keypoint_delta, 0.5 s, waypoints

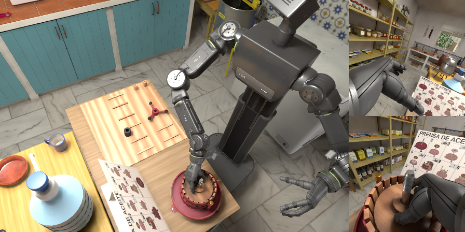R 172 1016 357, 38 85 -37, -69 0 -72, 39, tips 12 3 104, 13 74 105, 5 36 59, -9 34 51, -18 33 47. L 366 683 225, -85 49 20, 29 12 95, 81, tips 13 10 103, 18 -89 104, 3 -89 105, -11 -90 102, -24 -88 86. Base. Camera 1960, 5 81 58, 100 -6 0

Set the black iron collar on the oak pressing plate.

R487454513503500502496500496t500500500i500500500m500500502r500500504l500500501 L500500500500500500500500500 B500500500
